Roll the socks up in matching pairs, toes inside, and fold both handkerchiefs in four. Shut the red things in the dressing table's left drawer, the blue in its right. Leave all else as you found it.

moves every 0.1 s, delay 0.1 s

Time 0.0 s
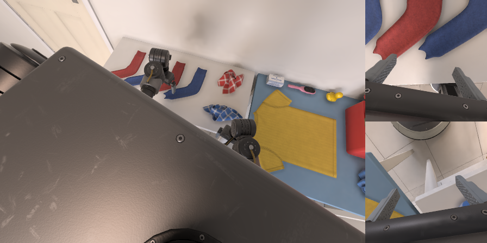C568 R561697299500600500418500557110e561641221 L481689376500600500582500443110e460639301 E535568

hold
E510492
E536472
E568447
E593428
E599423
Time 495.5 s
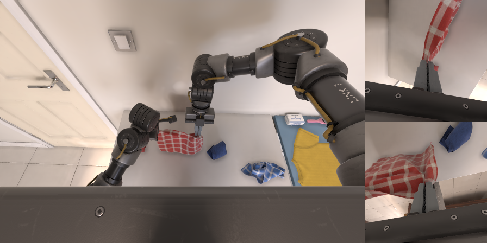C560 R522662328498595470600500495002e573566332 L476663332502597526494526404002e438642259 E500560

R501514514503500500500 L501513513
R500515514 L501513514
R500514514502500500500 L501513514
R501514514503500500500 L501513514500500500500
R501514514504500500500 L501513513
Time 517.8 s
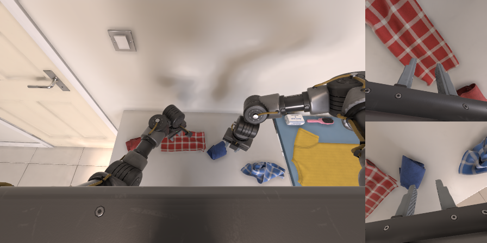C560 R565686320500600500584500446038e615581315 L495699341499600501421500439038e456636276 E500560

R502500499
hold
hold
hold
Le499498505
hold
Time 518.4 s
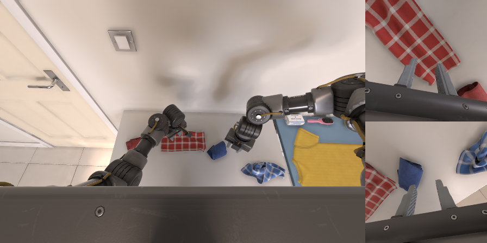C560 R566686319500600500584500446038e616581315 L496699341500600500420500440038e456635276 E500560

Le498496510
Le497495513
Le497494514
Le498494512
hold
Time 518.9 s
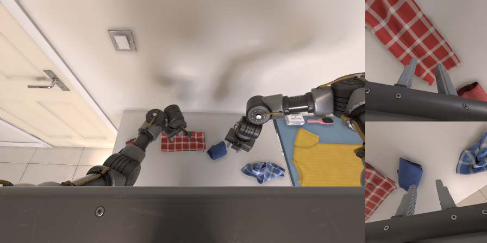C560 R566686319500600500584500446038e616581315 L496699341500600501420500440038e454633282 E500560

hold
hold
hold
B500500492
B500500476
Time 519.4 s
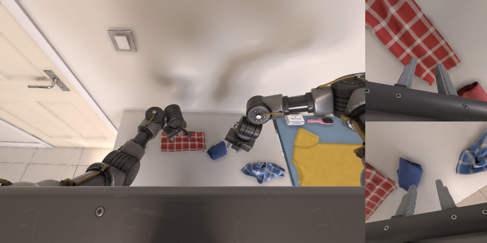C560 R566686319500600500584500446038e617581315 L496699341500600500420500440038e454633282 E500560

R501500500500501500500 L502500500 B500500458
L503499500500501500500 B500500446
R503500499 B500500440
B500500442
B500500451
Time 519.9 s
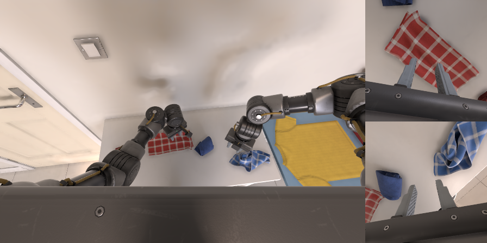C560 R566686319500600500583500445038e614581317 L496699341500600500420500440038e452633282 E500560

B500500467
B500500485
R497500501 L497501500
L498501500
R499500500
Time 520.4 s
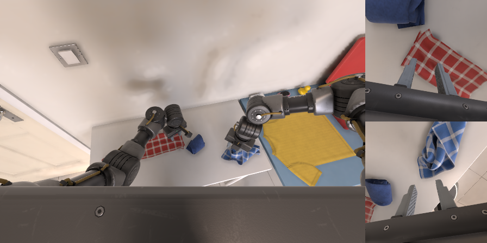C560 R566686319500600500583500445038e616581315 L496699341500600500420500440038e454633283 E500560

hold
hold
L501501501500503500500
L501502502500506500500
L502503503500509500500
